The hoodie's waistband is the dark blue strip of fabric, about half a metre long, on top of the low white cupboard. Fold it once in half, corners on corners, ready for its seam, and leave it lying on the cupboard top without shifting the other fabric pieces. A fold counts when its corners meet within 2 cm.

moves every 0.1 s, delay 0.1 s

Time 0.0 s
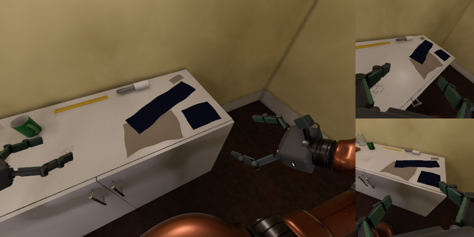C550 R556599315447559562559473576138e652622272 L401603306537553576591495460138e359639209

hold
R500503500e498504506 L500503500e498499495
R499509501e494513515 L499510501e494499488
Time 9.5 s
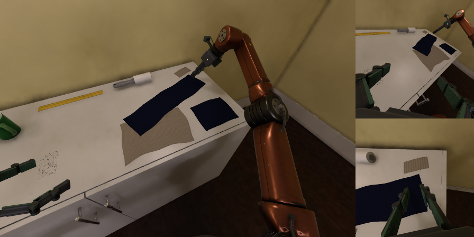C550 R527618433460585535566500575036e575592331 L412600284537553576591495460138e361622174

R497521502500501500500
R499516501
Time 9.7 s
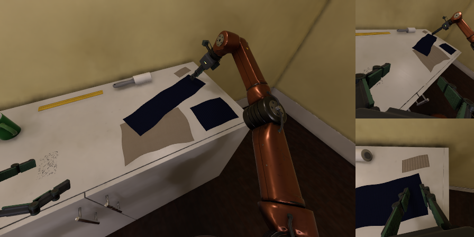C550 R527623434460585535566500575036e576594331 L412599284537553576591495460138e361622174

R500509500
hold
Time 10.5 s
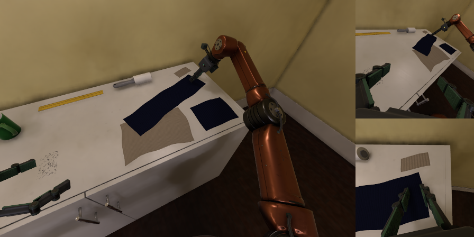C550 R526625434461585535567500574036e576595332 L412600284537553576591495460138e361622174

R501506500499500499490
R501506501500500500490
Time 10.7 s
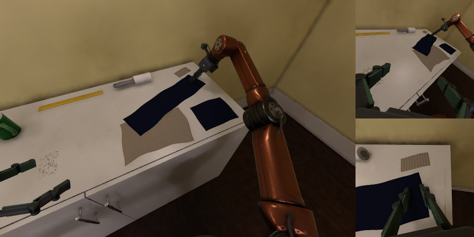C550 R526625434461585535567500574029e576595332 L412600284537553577591495460138e361622174

R501506501500500500490
R501506500499500499490
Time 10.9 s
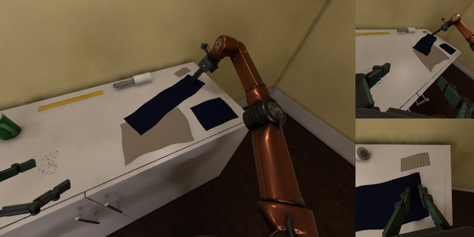C550 R526625434461585536567500574022e577595332 L412600284537553577591495460138e361622174

R501505501499500499491
R501505500499500499493
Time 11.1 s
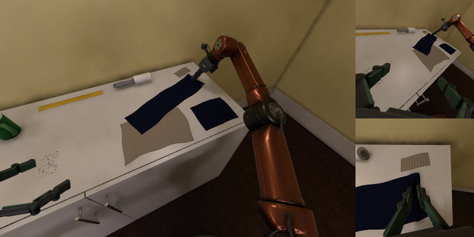C550 R526625434461585535567500574013e576595332 L412600284537553576591495460138e361622174

R500505500500500500495
hold
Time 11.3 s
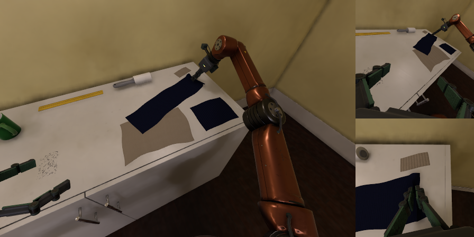C550 R526625434461585535567500574004e576595332 L412600284537553576591495460138e361622174

hold
R500503500499500499500
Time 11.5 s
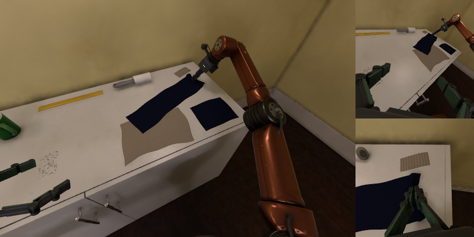C550 R526625434461585536567500574004e577595332 L412599284537553576591495460138e361622174

R500504500
R500503500
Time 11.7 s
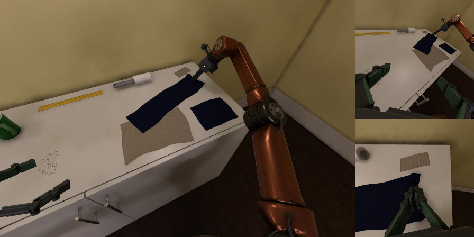C550 R526625434461585536567500574004e576595332 L412599284537553576591495460138e361622174

R500494499
R499483498
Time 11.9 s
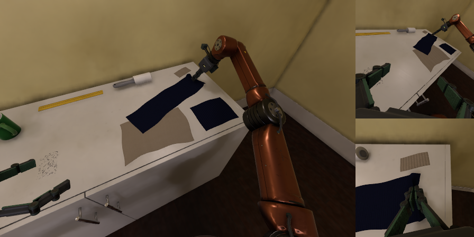C550 R526625434461585535567500574004e576595332 L412599284537553577591495460138e361622174

R497471496
R494463492
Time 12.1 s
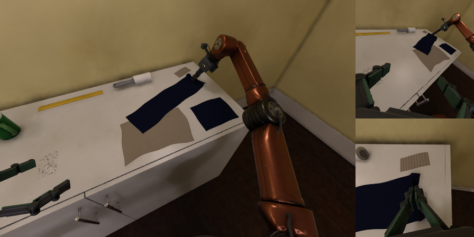C550 R526623434461585535567500574003e574592331 L412599284537553576591495460138e361622174

R490460488
R486460484
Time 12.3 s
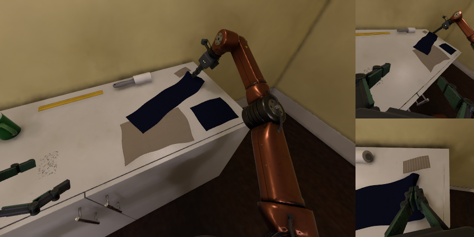C550 R525616433461585535567500574003e573588331 L412599284537553576591495460138e361622174

R484461481
R484465480
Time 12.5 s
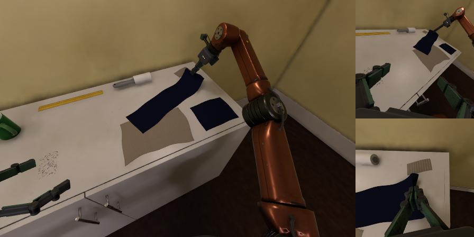C550 R523610430461585535567500574003e573585330 L412599284537553576591495460138e361622174

R489477486
hold
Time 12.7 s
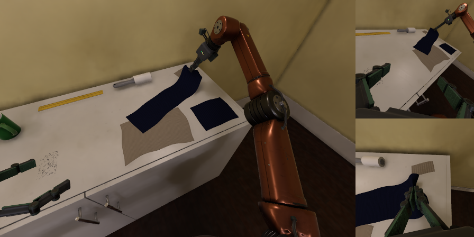C550 R520604427462585535567500574003e573583330 L412599284537553576591495460138e361622174

R498497498
hold
